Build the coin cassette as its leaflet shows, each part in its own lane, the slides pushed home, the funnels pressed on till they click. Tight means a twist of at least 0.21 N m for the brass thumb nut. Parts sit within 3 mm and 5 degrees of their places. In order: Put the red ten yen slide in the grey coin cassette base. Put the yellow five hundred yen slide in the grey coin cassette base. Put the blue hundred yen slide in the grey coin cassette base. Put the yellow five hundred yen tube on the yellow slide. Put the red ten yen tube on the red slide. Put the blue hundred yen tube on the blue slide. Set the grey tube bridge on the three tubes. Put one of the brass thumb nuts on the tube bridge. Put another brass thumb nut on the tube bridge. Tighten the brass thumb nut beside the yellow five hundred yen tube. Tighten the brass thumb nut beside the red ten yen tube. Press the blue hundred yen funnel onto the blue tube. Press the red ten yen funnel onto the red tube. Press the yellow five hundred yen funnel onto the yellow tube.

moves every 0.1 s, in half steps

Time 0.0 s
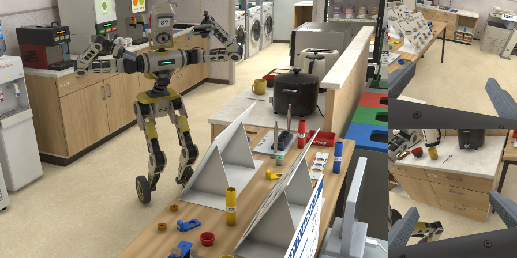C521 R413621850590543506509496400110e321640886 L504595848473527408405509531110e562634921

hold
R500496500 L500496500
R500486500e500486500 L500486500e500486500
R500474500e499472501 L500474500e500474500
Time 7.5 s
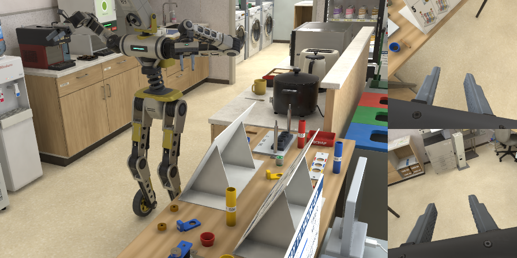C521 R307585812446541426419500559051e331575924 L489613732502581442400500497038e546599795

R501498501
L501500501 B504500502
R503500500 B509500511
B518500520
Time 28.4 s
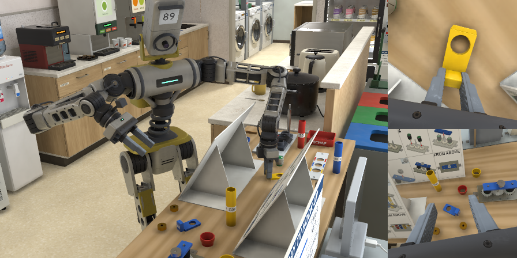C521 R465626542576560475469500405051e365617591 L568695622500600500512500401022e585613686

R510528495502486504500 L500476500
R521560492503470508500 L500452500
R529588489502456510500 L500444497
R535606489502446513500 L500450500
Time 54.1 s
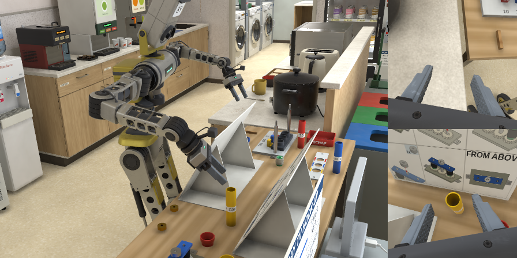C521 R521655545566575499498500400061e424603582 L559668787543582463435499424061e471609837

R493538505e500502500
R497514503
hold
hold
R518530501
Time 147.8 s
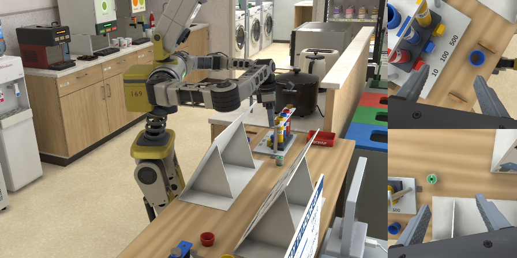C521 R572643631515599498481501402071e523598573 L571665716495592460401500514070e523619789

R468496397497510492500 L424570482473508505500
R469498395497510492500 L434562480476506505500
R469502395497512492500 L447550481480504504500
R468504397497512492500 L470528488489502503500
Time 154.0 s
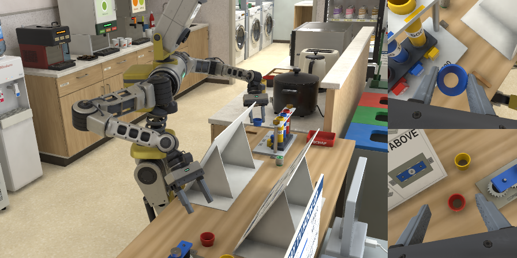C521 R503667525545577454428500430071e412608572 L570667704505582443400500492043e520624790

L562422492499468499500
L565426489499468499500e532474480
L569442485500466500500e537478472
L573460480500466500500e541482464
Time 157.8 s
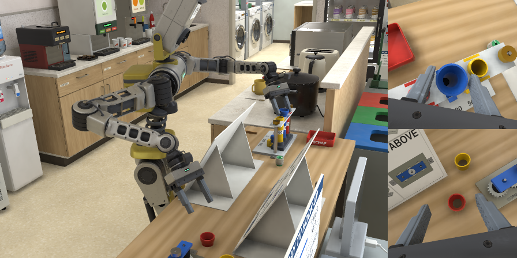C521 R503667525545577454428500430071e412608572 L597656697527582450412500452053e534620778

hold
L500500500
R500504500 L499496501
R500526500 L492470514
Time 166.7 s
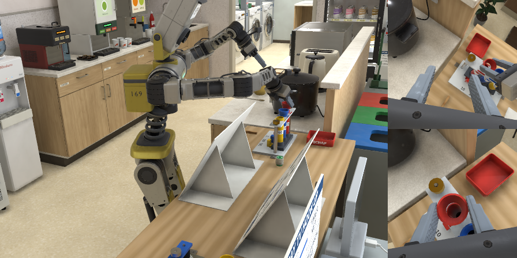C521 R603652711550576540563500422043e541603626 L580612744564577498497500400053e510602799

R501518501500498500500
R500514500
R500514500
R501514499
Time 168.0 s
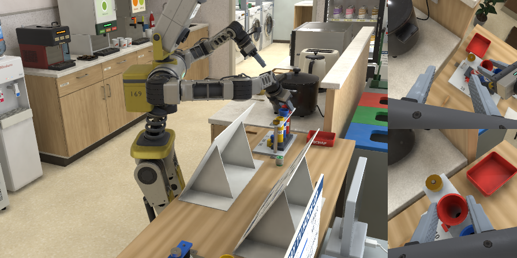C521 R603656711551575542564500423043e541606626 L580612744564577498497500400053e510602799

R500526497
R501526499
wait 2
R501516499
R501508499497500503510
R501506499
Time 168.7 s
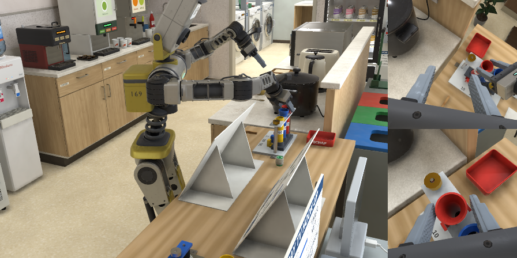C521 R604657711550576541564500423053e541606626 L580613744564577498497500400053e510603799

R501498501
hold
R500496500
hold
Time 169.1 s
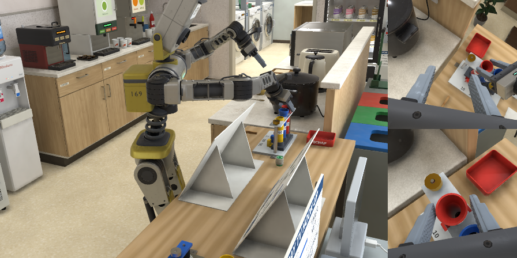C521 R604657711550576541564500423053e541606626 L580612744564577498497500400053e510602799

hold
R485472486
R472444471500502500500
R477438446499508501500
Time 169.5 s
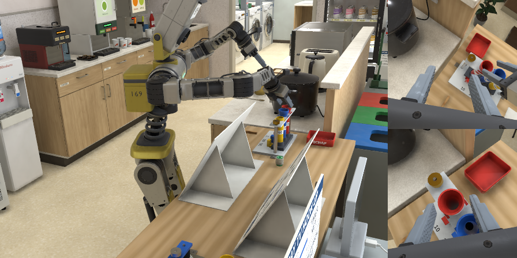C521 R600649707551576540563500422053e541602621 L580612744564577498497500400053e510602799

R488448421497514503517
R490456398497518503500e485458418
R485462383499520504500 Le497494500
R480470378497520506500
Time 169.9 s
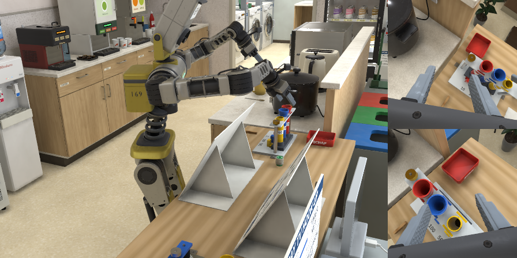C521 R597640685554578532551500414070e538593604 L580612744564577498497500400053e510602799

R477478375497518506500
R474488375497518503500
R472492374497518503500
R469496374499516504500
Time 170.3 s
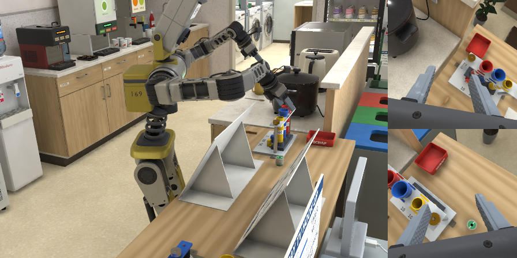C521 R592637658556579524540500408070e529591583 L580612744564577498497500400053e510602799

R467500374499516504500e433498414
R465504375499516504500e426500418
R462508376499516504500e421510424
R461512377497514506500e415514430
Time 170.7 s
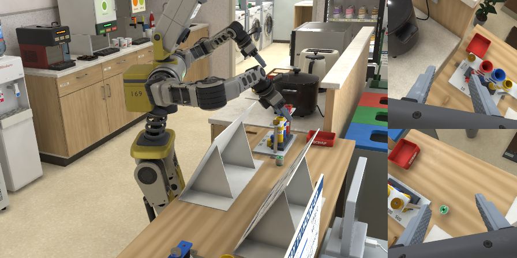C521 R585637634556581518530500405070e513592565 L580612744564577498497500400053e510602799

R460514378496514504500
R458514380497516503500
R457518381499516504500
R457520381499514504500
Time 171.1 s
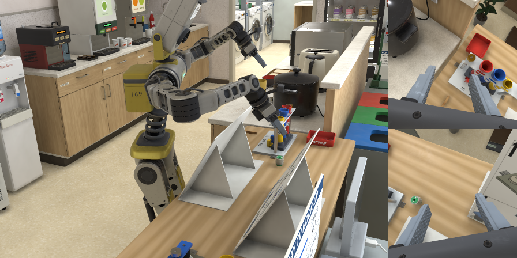C521 R575641605555583510518500402070e493597553 L580612744564577498497500400053e510602799

R456520383500514503500
R454522384500516503500
R453526386499516504500
R452528387499516504500
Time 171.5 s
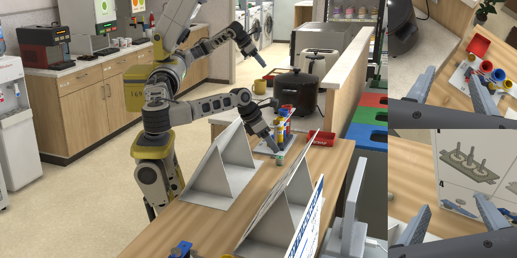C521 R565646580554584504507500400070e472603548 L580612744564577498497500400053e510602799

R449530387499514504500
R447532389500514503500
R447532389500516503500e430518511
R446534390499516504500e440520512
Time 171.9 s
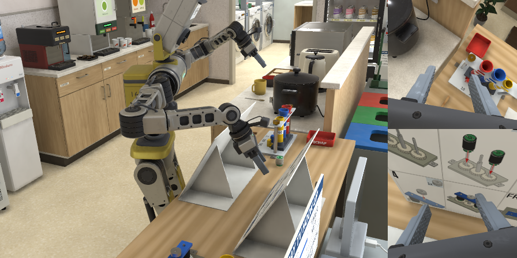C521 R554653555553585498496500400070e455606549 L580613744564577498497500400053e510602799

R445536392499516504500
R442538395500516503500
R439540395500516503500
R441540396500516503500
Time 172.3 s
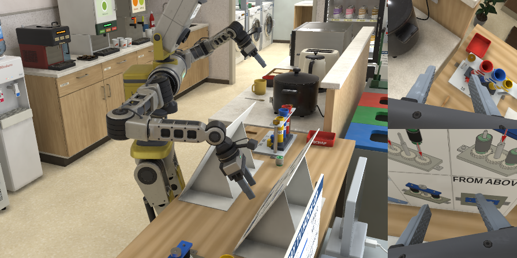C521 R541661532550586492484500401070e444608551 L580612744564577498497500400053e510602799

R441542396500516503500e475508509
R439542398500516503500e482512508
R435542399500516503500
R435546402499516504500
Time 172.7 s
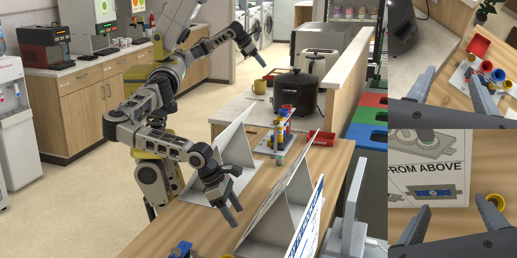C521 R528671510547587487472500404070e440610553 L580612744564577498497500400053e510602799

R437546403499516504500
R447536421500512503500
R461526442500510503500e510510498
R479514470e507508498
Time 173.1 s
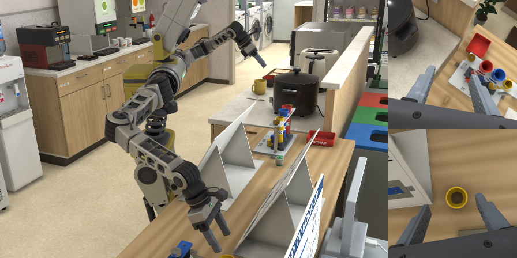C521 R517678495544588483464500407070e442611552 L580612744564577498497500400053e510602799

R494504489
hold
hold
R510530498
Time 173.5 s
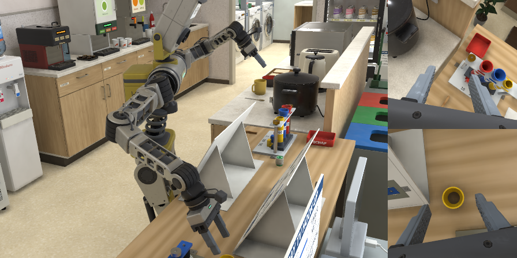C521 R517679494544588483464500407070e443611552 L580612744564577498497500400053e510602799

R518558495501500499500
R520562494
R515550495
R508536497
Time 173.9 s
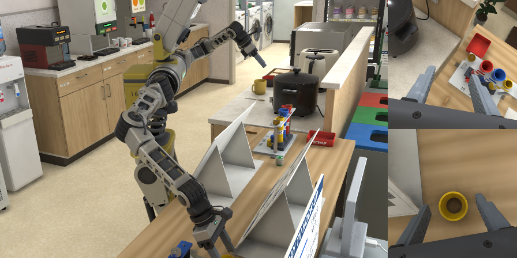C521 R521691493544588484464500407070e452610549 L580612744564577498497500400053e510602799

R506522497e524490495
R503512497e517490496
hold
hold
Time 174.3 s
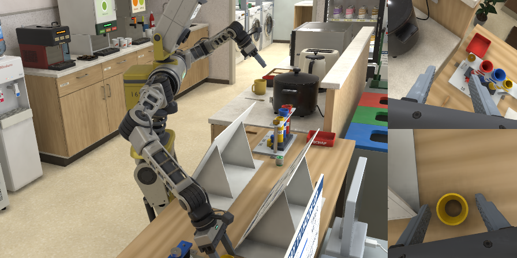C521 R521694493544588483464500407070e455609549 L580612744564577498497500400053e510602799

hold
R500500500500500500460
R500500500500500500460
R500500500500500500460
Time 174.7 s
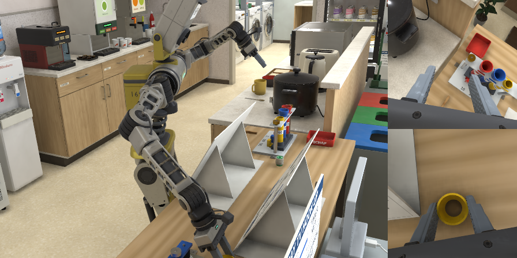C521 R521693493544588483464500407044e455609549 L580612744564577498497500400053e510602799

R500500500500500500490
R500500500500500500490
R500500500500500500490
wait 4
R501476501
R500450506500498500500
R494430519500494500500
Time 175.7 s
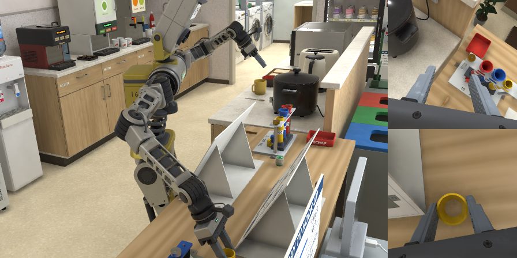C521 R521686494544588484465500406044e452609549 L580612744564577498497500400053e510602799

R492418536500488500500
R497410557500484500500
R507406572500484500500
R516410583500484500500
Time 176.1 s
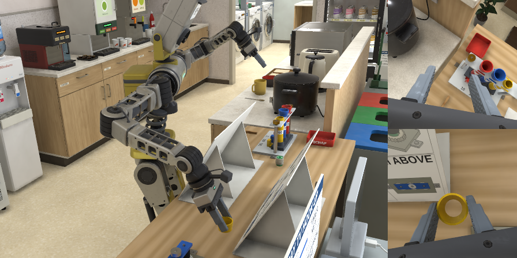C521 R521666506546588488475499403044e439607553 L580612744564577498497500400053e510602799

R525420591501482501500
R534428596503482500500
R539434599503484500500e499502501
R542442602503486500500
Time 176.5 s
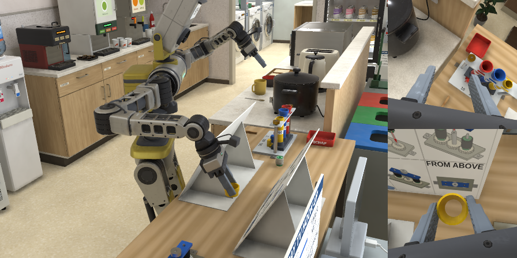C521 R528651527547588493487499401044e435606555 L580612744564577498497500400053e510602799

R548446604503484500500
R551452604501484501500
R552454605500486500500
R554458604501486499500
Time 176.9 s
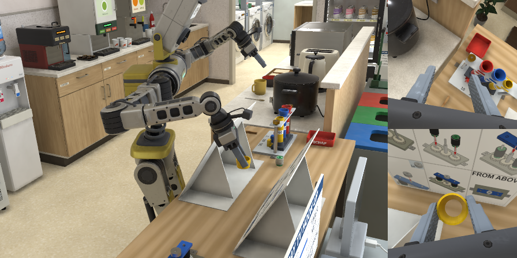C521 R539640549547588498498499400044e441604552 L580612744564577498497500400053e510602799

R555462605501486499500
R558468605501486501500
R558472605501486501500
R558474605500486500500
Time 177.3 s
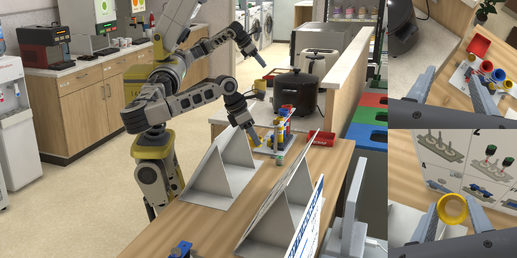C521 R551633572547588504508500400044e457603548 L580612744564577498497500400053e510602799

R557478607500486500500
R558482608501486499500
R558486608501486499500e607486511 Le499500499
R558490608500486500500e608482521
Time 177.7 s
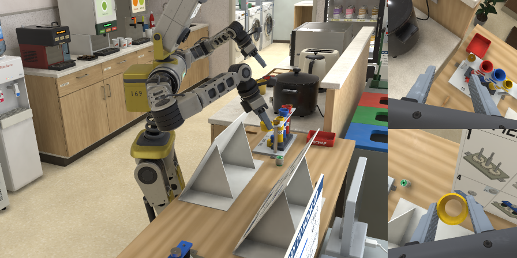C521 R564630596546588509518500402044e480601549 L580612744564577498497500400053e510602799

R558494608500486500500e606480530
R555500611500486500500e603486538
R553502611501486499500
R550508611501486499500
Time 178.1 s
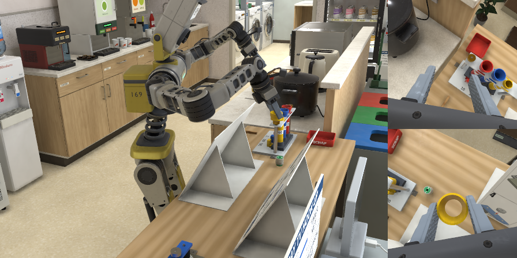C521 R576630620545588513528500404044e503598557 L580612744564577498497500400053e510602799

R548512613501486499500
R546518613500484500500
R541522614500484500500
R537528613500486497500
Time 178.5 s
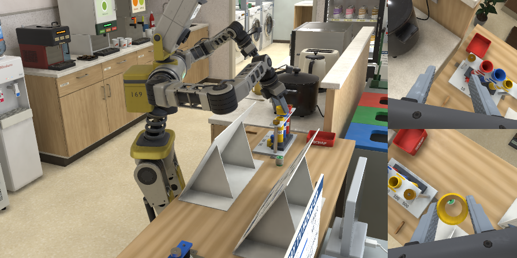C521 R585634645543589518539500408044e522598572 L580612744564577498497500400053e510602799

R531534613500486497500
R526538614501484499500e554506583
R521542612501484499500e547508584
R517544611501486499500e542518587
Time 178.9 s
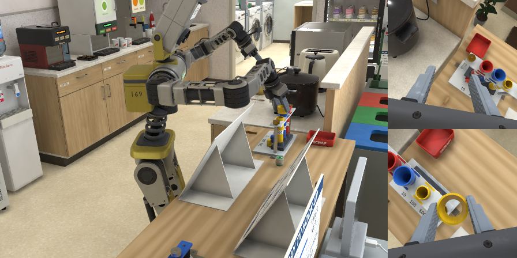C521 R590641667541588522548500412044e534600591 L580612744564577498497500400053e510602799

R513548607500486500500
R508542589501488499500
R504534564501490499500
R501518534
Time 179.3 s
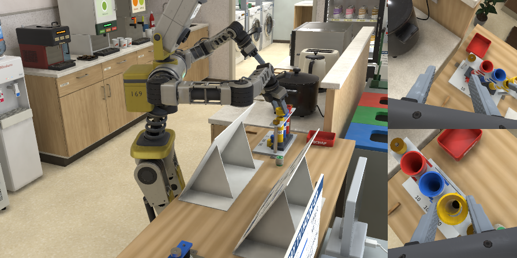C521 R592651687539588526556500417043e540604606 L580612744564577498497500400053e510602799

hold
hold
hold
hold
hold
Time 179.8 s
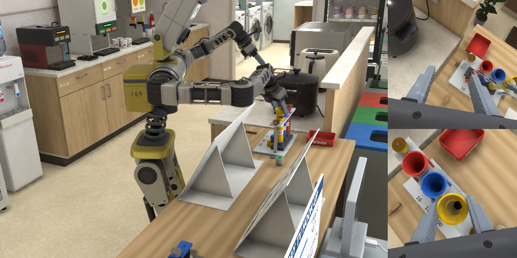C521 R592651687539588526556500417043e540605607 L580612744564577498497500400053e510602799

R501510499
R501520499
R500520500
R500516500
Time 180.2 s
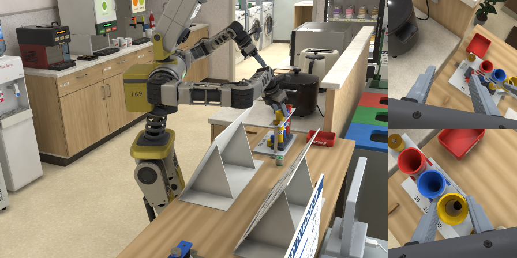C521 R592654687539588526556500417043e540606607 L580612744564577498497500400053e510602799

R500514500
R500512500
R500508500
hold
hold
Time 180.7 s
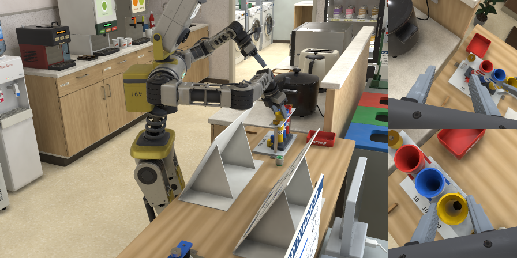C521 R592656687539588527556500417043e540607607 L580612744564577498497500400053e510602799

R501508499
R501512499
R500516500499500501500
R500520500
R501522499
R501526499
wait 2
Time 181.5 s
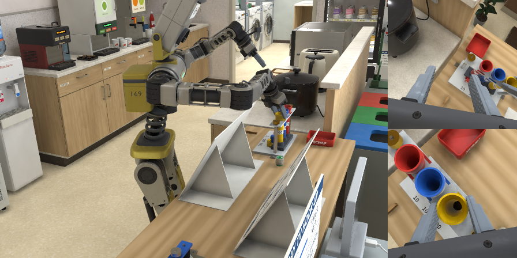C521 R592656687540588527556500417044e540608607 L580612744564577498497500400053e510602799

R501516499
R501508499499500501510
R501504499499500501500
hold
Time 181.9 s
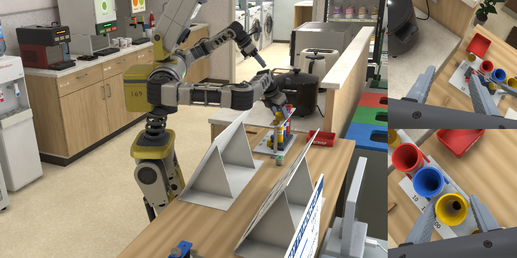C521 R592657687539588526556500417054e540608607 L580613744564577498497500400053e510602799

hold
hold
R500498500
hold
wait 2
